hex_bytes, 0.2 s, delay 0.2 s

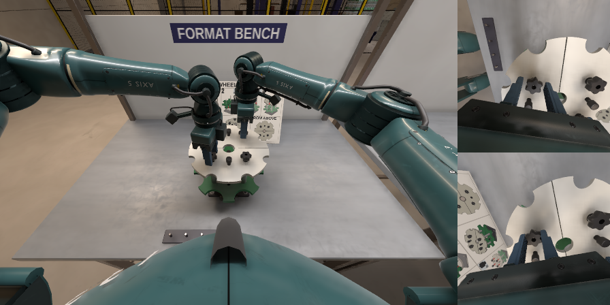R 52 331 435, 0 100 0, -8 0 -100, 28. L -52 331 319, 0 100 0, 24 0 97, 42. Base. Head 0 45. Camera 543, 0 71 71, 100 0 0

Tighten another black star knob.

8008008008008008009D2800800800800800800FA3800800800800800
